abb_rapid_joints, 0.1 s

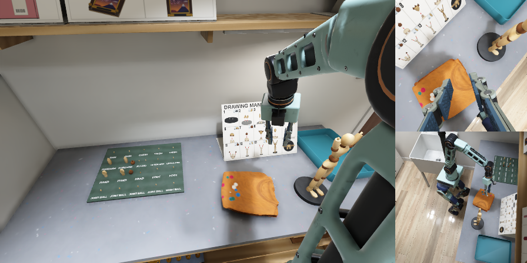R joints 10 5 4 111 -20 54 26, 471 -117 1092, 18 -28 -94, -38 -90 20, 34. Torso joints 345. Base. Head 3 39. Camera 5 139 1492, 78 4 -63, 5 -100 0
MoveAbsJ [9.6,4.7,4.4,110.9,-19.6,54.1,26.2], vmax, fine, tool0;
g_MoveTo 34.0;
Set_torso [344.5];
Set_base [0.0,0.0,0.0];
Set_head [2.9,38.9];

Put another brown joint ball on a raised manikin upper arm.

MoveAbsJ [6.5,6.4,7.3,111.4,-18.3,53.9,24.1], vmax, fine, tool0;
Set_base [-0.2,-0.1,0.0];
Set_head [3.0,39.0];
